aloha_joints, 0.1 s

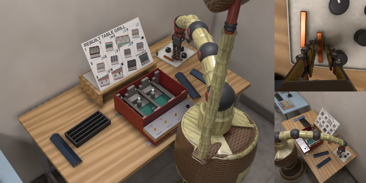R joints 42 71 14 36 0 59 -49, 643 -543 31, 0 0 -100, 13 -99 0, 26. Torso joints 293. Base. Camera -389 1013 1503, 48 -53 -70, -74 -67 0
[0.727, 1.240, 0.247, 0.629, 0.002, 1.021, -0.861, 0.20, 0.293, 0.000, 0.000, 0.000]

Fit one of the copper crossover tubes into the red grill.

[0.727, 1.243, 0.248, 0.628, 0.002, 1.017, -0.861, 0.20, 0.293, 0.000, 0.000, 0.000]
